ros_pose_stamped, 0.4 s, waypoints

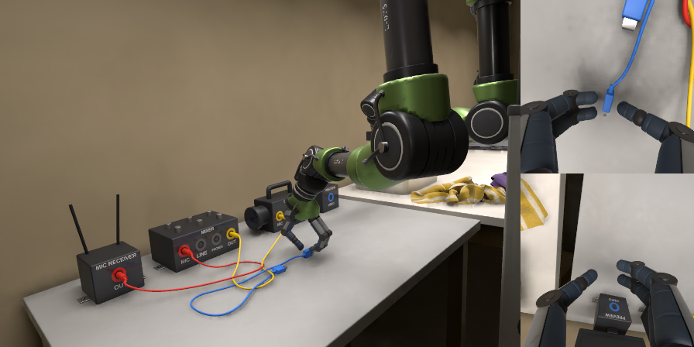R 400 -330 152, 0 0 -100, -34 94 0, 27, tips 0 -23 146, 12 21 146, -12 21 146. L 367 104 17, -9 -2 -100, 98 18 -9, 24, tips 0 21 130, 12 -20 130, -12 -20 131. Base. Camera -209 768 385, 73 -66 -18, -68 -73 -7
right_pose: {position: {x: 0.3998, y: -0.3305, z: 0.1516}, orientation: {x: -0.174, y: 0.985, z: 0.001, w: 0.001}}
right_gripper: {position: 0.0269}
right_thumb: {thumb_x: 0.0000, thumb_y: -0.0226, thumb_z: 0.1455}
right_index: {index_x: 0.0115, index_y: 0.0214, index_z: 0.1464}
right_middle: {middle_x: -0.0115, middle_y: 0.0214, middle_z: 0.1464}
left_pose: {position: {x: 0.3668, y: 0.1038, z: 0.0168}, orientation: {x: -0.639, y: -0.768, z: 0.036, w: 0.027}}
left_gripper: {position: 0.0240}
left_thumb: {thumb_x: 0.0000, thumb_y: 0.0212, thumb_z: 0.1298}
left_index: {index_x: 0.0115, index_y: -0.0200, index_z: 0.1304}
left_middle: {middle_x: -0.0115, middle_y: -0.0198, middle_z: 0.1311}
base: {forward: 0.0000, left: 0.0000, turn_left: 0.000}

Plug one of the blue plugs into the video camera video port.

right_pose: {position: {x: 0.3997, y: -0.3303, z: 0.1517}, orientation: {x: -0.174, y: 0.985, z: 0.001, w: 0.001}}
right_gripper: {position: 0.0274}
right_thumb: {thumb_x: 0.0000, thumb_y: -0.0223, thumb_z: 0.1455}
right_index: {index_x: 0.0115, index_y: 0.0212, index_z: 0.1465}
right_middle: {middle_x: -0.0115, middle_y: 0.0212, middle_z: 0.1465}
left_pose: {position: {x: 0.3669, y: 0.1246, z: 0.0693}, orientation: {x: -0.639, y: -0.768, z: 0.036, w: 0.027}}
left_gripper: {position: 0.0242}
left_thumb: {thumb_x: 0.0000, thumb_y: 0.0213, thumb_z: 0.1297}
left_index: {index_x: 0.0115, index_y: -0.0193, index_z: 0.1303}
left_middle: {middle_x: -0.0115, middle_y: -0.0199, middle_z: 0.1310}
base: {forward: 0.0001, left: 0.0000, turn_left: 0.000}
